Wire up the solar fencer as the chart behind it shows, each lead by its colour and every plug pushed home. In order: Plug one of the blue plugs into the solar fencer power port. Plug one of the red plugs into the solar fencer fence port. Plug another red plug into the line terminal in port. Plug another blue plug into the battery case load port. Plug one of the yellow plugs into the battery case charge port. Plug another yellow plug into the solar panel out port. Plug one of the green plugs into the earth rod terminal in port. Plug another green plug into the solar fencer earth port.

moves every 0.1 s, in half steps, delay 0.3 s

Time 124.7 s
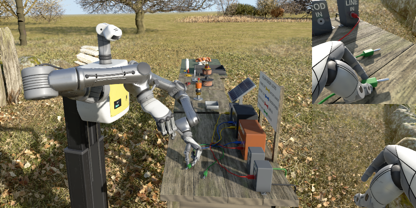C518 R505614509520597514558500419017t515528634i516574636m507547580r489543571e403557482 L542700615471582451414500551001t517461634i517436635m507452571r489455563e533626735

L508416497500484502500t504466483
L516438495502474502500t504466483
L520468493502468504500t504466483
L521490491500464506500t504466483
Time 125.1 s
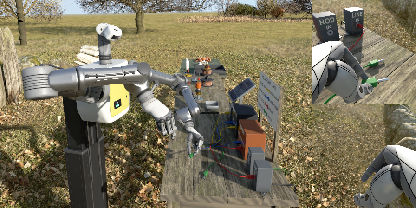C518 R505614508520597515558500419017t515528634i516574636m507547580r489543571e403557482 L544684618472582450412499548001t517461633i517436635m507451568r489454560e534616739

L524498492500462504500t504466483
L524500492502462504500t504466483i507535481
L523500490502462504500t504466483
L523502490500462504500t504466483e503540460
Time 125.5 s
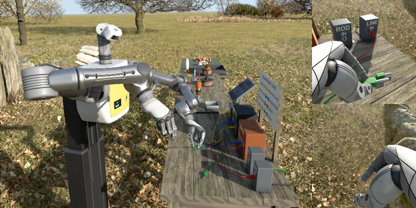C518 R506614508520597515558500419017t515528634i516574636m507547580r489543571e403557482 L549678616482582445403496525001t517461633i517436635m507451568r489454560e533623736

L523502490500460504500t504466484e509532455
L523500490500460504500t504466484e515526451
L523500488500462504500t504466483e513528449
L523502488500462504500t504466483
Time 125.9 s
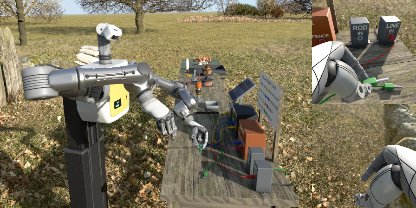C518 R505614508520597514558500419017t515528634i516574636m507547580r489543571e403557482 L555678614495582442400492497001t517461634i517436635m507451568r489454560e534631729

L523500490500462504500t504466483
L523500490498462504500t504466483
L521500491498462504500t504466483
L521502491498462504500t504466483e520504441
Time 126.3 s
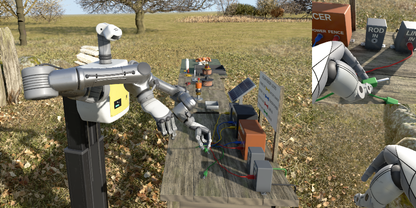C518 R506614508520597514558500419017t515528634i516574636m507547580r489543571e403557482 L561679612508581443405488470001t517461634i517436635m507451568r489454560e535637719

L523500488498462504500t504466483e536480440
L525500488498462502500t504466483e540468439
L523500490498462502500t504466483e536468440
L524498492498462504500t504466483e532468440
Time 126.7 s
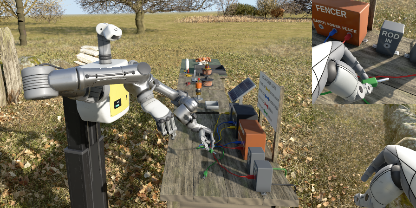C518 R505614508520597514558500419017t515528634i516574636m507547580r489543571e403557482 L567679609521581445418484445001t517461634i517436635m507451568r489454560e539638707

L523498490498462504500t504466484e530466440
L523498490496462504500t504466484e528464440
L523498488496462504500t504466484e524466442
L523498490496462502500t504466484e520466443
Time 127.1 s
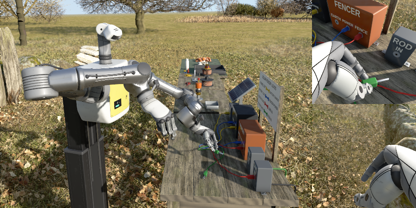C518 R505614508520597514558500419017t515528634i516574636m507547580r489543571e403557482 L573679607534581452437482424001t517461634i517436635m507451568r489454560e546631695

L523498490496464502500t503466483e518464443
L525500490496464502500t503466483e514470445
L527502490496464502500t503466484e508478445
L533512490496466502500t503466484e505480448
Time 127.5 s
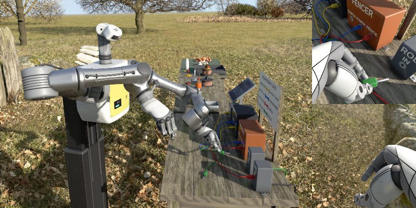C518 R505614508520597514558500419017t515528634i516574636m507547580r489543571e403557482 L579679605545580461461478410001t517461634i517436635m507451568r489454560e551624683

L546526491496474502500t503466484e505478452
L550538491498484500500t503466484e505476456
L546540495498492500500t503466484e504478464
L538534498t503466484e502480470
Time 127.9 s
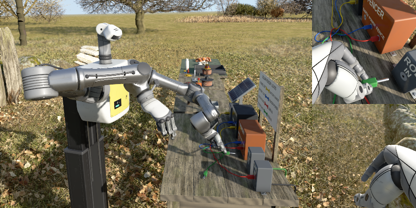C518 R505614508520597514558500419017t515528634i516574636m507547580r489543571e403557482 L586681602553580471486475404001t517461634i517436635m507451568r489454560e553619673

L530528500t503466484e500486474
L518518501500500500500t503466484
L508506501t503466484
Lt503466484
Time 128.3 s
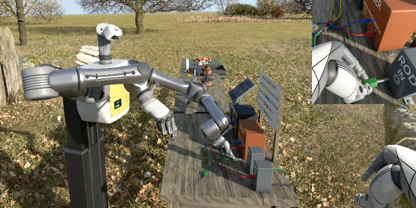C518 R506614508520597515558500419017t515528634i516574636m507547580r489543571e403556482 L596690601555580474491474404001t517461634i517436635m507451568r489454560e553615666

Lt503466484
Lt503466484
Lt503466484
Lt503466484
Lt503466484
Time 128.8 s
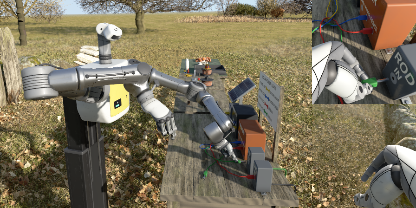C518 R505614508520597515558500419017t515528634i516574636m507547580r489543571e403556482 L598692601555580474491474404001t517461634i517436635m507451568r489454560e553615665

Lt503466484
L502498502498500496500t503466484
L508498499t503466484
L512498499t503466484
L514498499500500498500t503466484
L516500499t503466484
L516500499t503466484
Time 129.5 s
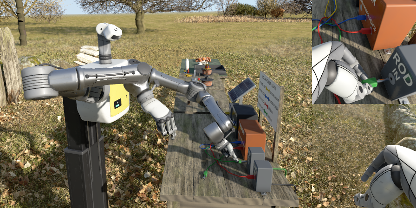C518 R505614508520597515558500419017t515528634i516574636m507547580r489543571e403556482 L600692600556579473491474404001t517461634i517436635m507451568r489454560e553615665

L516498499t503466484
L516498501t503466484
L518498501t503467484
L518500499t503467484
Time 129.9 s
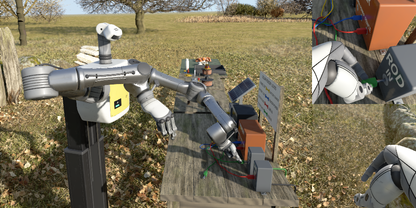C518 R505614508520597515558500419017t515528634i516574636m507547580r489543571e403556482 L603692600556578474491474404001t517461634i517436635m507451568r489454560e553615663

L520500499t503466484
L524500500t503467484
L528500500t503467484
L524500498t503467484
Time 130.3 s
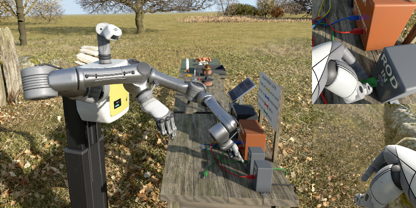C518 R505614508521597515558500419017t515528634i516574636m507547580r489543571e403557482 L606692599556578474491474404001t517461634i517436635m507451568r489454560e552615662

Lt503467484
L516500501t504466483i507535482
Lt504466483
Lt504466483
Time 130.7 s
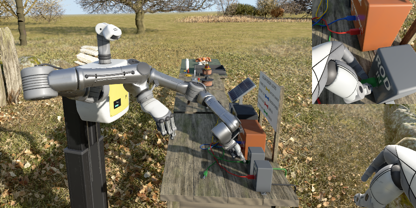C518 R505614508521597515558500419017t515528634i516574636m507547580r489543571e403557481 L608692599556579474491474404001t517461633i517436635m507451568r489454560e552615661

L512500501t504466483
L502500502t504466483
L494498504t504466483
Lt504466483
Lt504466483
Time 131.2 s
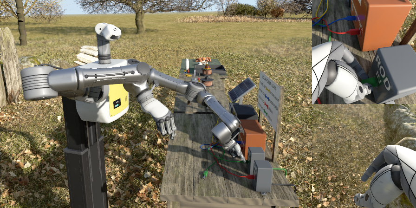C518 R505614508521597515558500419017t515528634i516574636m507547580r489543571e403557481 L608692599556578474491474404001t517461633i517436635m507451568r489454560e552614661

Lt504466483
Lt504466483
Lt503475490i505525489
Lt501492498i501508498
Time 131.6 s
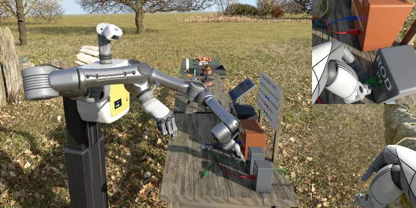C518 R506614508520597515558500419017t515528634i516574636m507547580r489543571e403556482 L608692599556578473491474404001t517461633i517436635m507451568r489454560e553614662

L498498502t500501500i501500500
Li500499500
Lt500500499
Li500500499
Lt500502500i500497500
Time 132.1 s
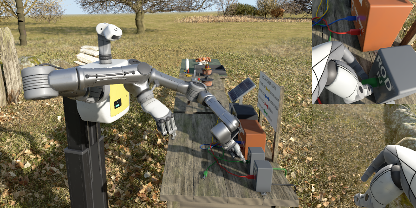C518 R505614508520597515558500419017t515528634i516574636m507547580r489543571e403556482 L608692599557578473491474404005t516463634i517434636m507451568r489454560e553614662

Lt499508500i500493500m500500502r500501504
Lt498511500i499491500m500502508r500501506
Lt499507501i499496500m500501506r500501506
Lm500500507r500501506
Lm499500506r500501505
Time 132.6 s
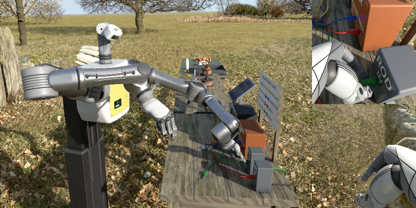C518 R505614508520597515558500419017t515528634i516574636m507547580r489543571e403556482 L608692599556578473491474404012t516468634i517428635m507451569r489454563e552614662

Lt500499500m500501504r500501503
Lm500500502r500501502
Lm500500501
hold
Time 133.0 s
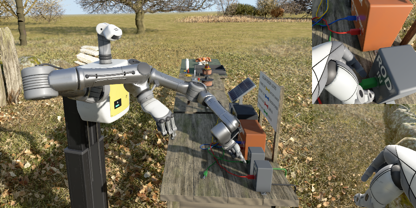C518 R505614508520597515558500419017t515528634i516574636m507547580r489543571e403556482 L608692599556578473491474404018t515473635i516426636m507453578r489456570e552614662

Lm500500501
L496494504
L485480509
L473462516500502500500
L461448521500506500500
L455444523502512500500
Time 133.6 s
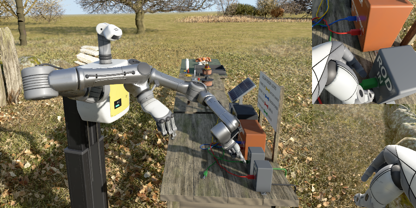C518 R506614508520597515558500419017t515528634i516574636m507547580r489543571e403556482 L606690600557578473491474404017t515473634i516426636m507453580r489457571e553613663

L457462519504522500500
L465482512504532500500
L472494508506538500500
L474498506506538500500
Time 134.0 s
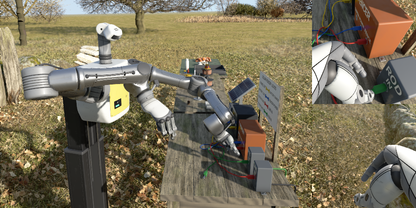C518 R505614508521597515558500419017t515528634i516574636m507547580r489543571e403556482 L598680603554578469481475405017t515473634i516426635m507453580r489457571e556607673

L474500506506538500500
L474500506504538498500
L474500506504538498500
L474500506504538498500
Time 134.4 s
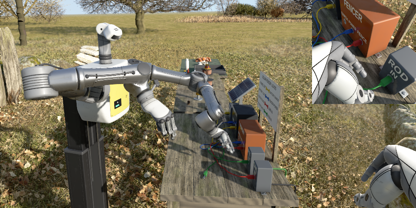C518 R506614508520597515558500419017t515528634i516574636m507547580r489543571e403556482 L592680604544579458455479413017t515473634i516426635m507453580r489457571e557603680

L476500506504538498500
L476500506504538498500
L474498506504538496500
L474498506504538496500
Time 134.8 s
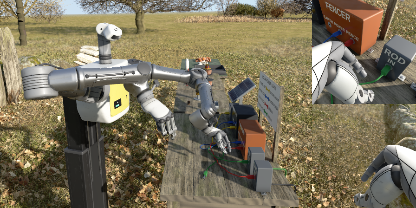C518 R505614508520597515558500419017t515528634i516574636m507547580r489543571e403556482 L586680604533580450432483428017t515473634i516426635m507453580r489457571e558600687

L474498506504538496500
L474500504502540496500
L476500504502538496500
L476500504502538496500
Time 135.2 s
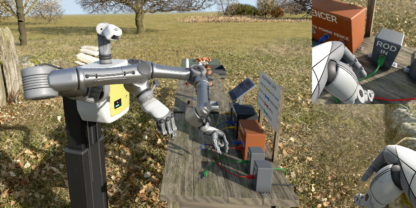C518 R505614508520597515558500419017t515528634i516574636m507547580r489543571e403556482 L580680605520581445414488450017t515473634i516426635m507453580r489457571e558596694

L476498504502538496500
L474500506502538494500
L474500504500538494500
L474500504500538496500
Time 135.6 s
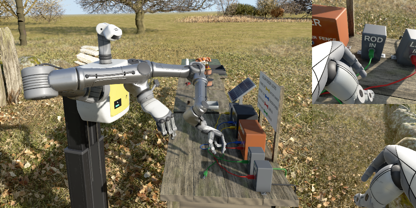C518 R505614508520597515558500419017t515528634i516574636m507547580r489543571e403556482 L575681605507582443403491476017t515473634i516426635m507453580r489457571e557593700

L476498504500538496500
L476498504500538494500
L474500504500538494500e492502529
L476510504498538496500e488522533
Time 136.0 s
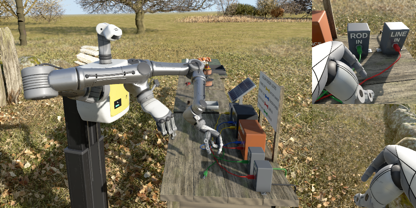C518 R505614508520597515558500419017t515528634i516574636m507547580r489543571e403556482 L569681605494582443400495505017t515473634i516426635m507453580r489457571e556590706

L482534503498530498500e488546527
L488554503498520498500e487564519
L492556503498510498500e487566513
L496544502e487558511
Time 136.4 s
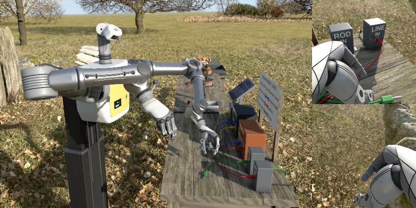C518 R505614508521597515558500419017t515528634i516574636m507547580r489543571e403557482 L564684605482582446405499530017t515473634i516426635m507453580r489457571e554594712

L498522502500500500500e492534503
hold
hold
hold
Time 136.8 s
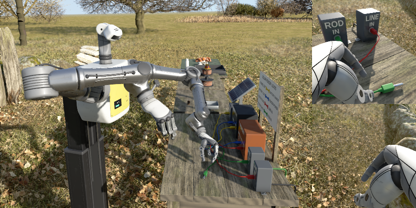C518 R506614508520597515558500419017t515528634i516574636m507547580r489543571e403557482 L563694605480582447406500535017t515473634i516426635m507453580r489457571e551605714

L495508490e498522494
L491518479e493542490
L488522473e491552487
L486522471e489554485
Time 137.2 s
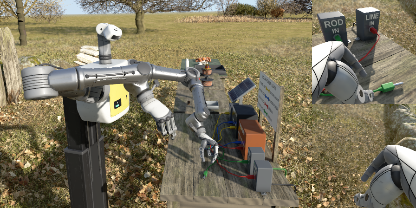C518 R505614508520597515558500419017t515528634i516574636m507547580r489543571e403557482 L563694604480582447406500535017t515473634i516426635m507453580r489457571e551606714

L486524471498500498500e487556485
L486524471e485556483
L488522475e485548487
L491516481e489536487
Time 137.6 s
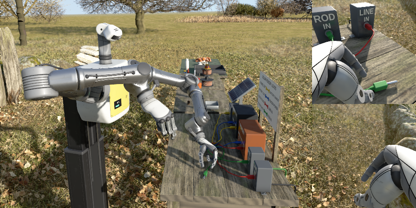C518 R505614508520597515558500419017t515528634i516574636m507547580r489543571e403557482 L560699598480582446406500535017t515473634i516426635m507453580r489457571e549618711

Le493520490
L498500498
hold
hold
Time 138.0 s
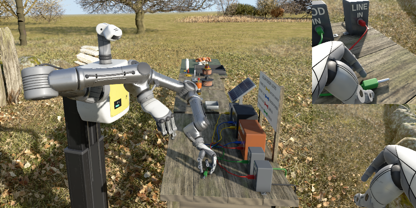C518 R505614508520597515558500419017t515528634i516574636m507547580r489543571e403557482 L559703593480582446406500535017t515473634i516426635m507453580r489457571e546625709

Lt500498500i500502500
Lt501495500i500505500
Lt501495500i500505500
Lt501495500i501506500
Lt501496500i501506500
Lt501496500i501506500
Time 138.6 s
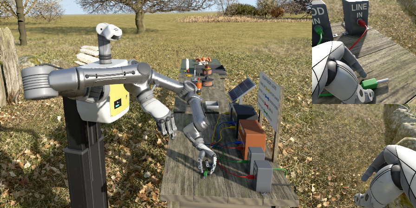C518 R505614508520597515558500419017t515528634i516574636m507547580r489543571e403557482 L559703593480582446406500535012t515469634i516429636m507453580r489457571e546625709

Lt501496500i500506500
Lt500499500i500502500
Lt501486495i502514494m500500499r500500498
Lt503472488i505527487m500500496r500500497
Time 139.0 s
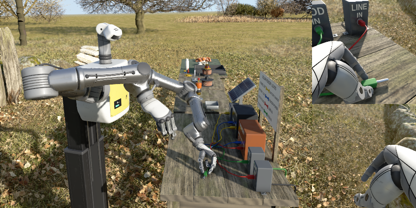C518 R505614508520597515558500419017t515528634i516574636m507547580r489543571e403557482 L559703593480582446406500535005t516465634i517435636m507453580r489457571e546625709

L498496502t504463482i507535481r500500497
L498476502t504465483i507534482m500500497r500500497
L498454502t504465483m500500497r500500497
L500432502t504465483m500500497r500500497
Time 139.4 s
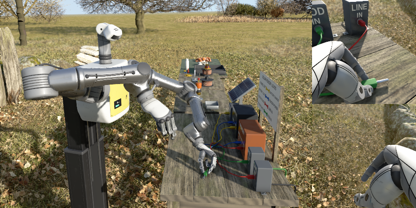C518 R505614508520597515558500419017t515528634i516574636m507547580r489543571e403557482 L559703593480582446406500535002t516463634i517437635m507453577r489457569e546625709

L500416506500498500500t504466483m500500497r500499497
L503412518500492500500t504466483i507535481m500500497r500499497
L508422532500482500500t504466483m500500497r500499497
L515448547500472502500t504466484m500500497r500499497e494478534
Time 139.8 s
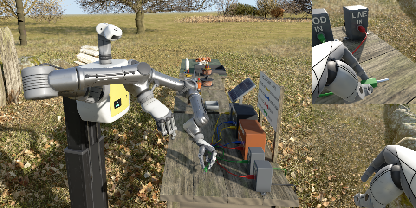C518 R505614508520597515558500419017t515528634i516574636m507547580r489543571e403557482 L559692593480582446406501535001t516462634i517437635m507453574r489457565e549617711

L520478559500466502500t504466484m500500497e486496537
L522494563500464500500t504466484m500499498r500499498
L522498563500462500500t504466484m500499498r500498499
L522500565500462500500t504466484
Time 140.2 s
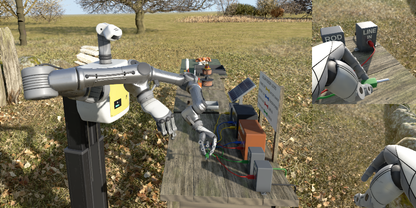C518 R505614508520597515558500419017t515528634i516574636m507547580r489543571e403557482 L562679601489582444402500520001t516462633i518437635m507453570r489455561e547612719

L520502563500462498500t504466484
L520502563500462498500t504466484
L522502563500462500500t504466484
L522502563500462500500t504466484
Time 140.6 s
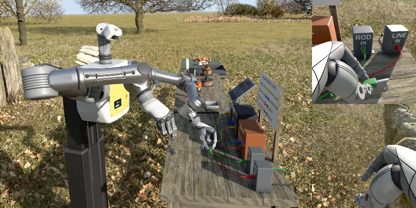C518 R505614508520597515558500419017t515528634i516574636m507547580r489543571e403557482 L567678614504582443400500492002t516462633i518437635m507452568r489453560e543615726

L522502561500462500500t504466484
L522500561502462500500t504466484
L522500563502462500500t504466484
L522500561500462500500t504466484
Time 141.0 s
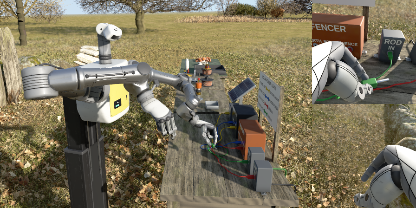C518 R505614508520597515558500419017t515528634i516574636m507547580r489543571e403557482 L573678627520581445406500465002t516462633i518437635m507452568r489453560e539617731

L522502561500462500500t504466484
L522502561502462500500t504466484
L524500561502462500500t504466484
L524500559500462500500t504466484
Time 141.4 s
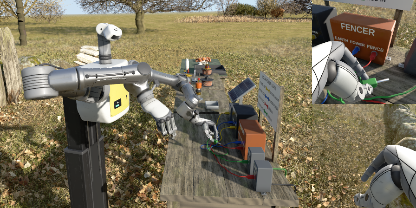C518 R505614508520597515558500419017t515528634i516574636m507547580r489543571e403557482 L578678641534582453420499441002t516462633i518437635m507452568r489453560e537618733

L522500559500462498500t504466484
L522498559502462498500t504466484e506494496
L522500559502462500500t504466484e515478491
L524500559500462500500t504466484e521466489
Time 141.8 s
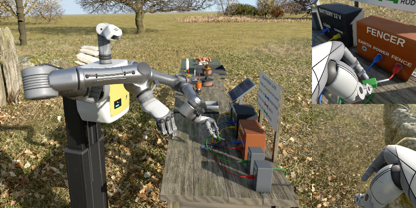C518 R506614508520597515558500419017t515528634i516574636m507547580r489543571e403557482 L584679654545582464439499421002t516462633i518437635m507452568r489453560e536619735

L524500561500462500500t504466484e521462489
L526500558502462502500t504466484e521464487
L530506554502464502500t504466484e521468483
L541520543500470500500t504466484e522476474
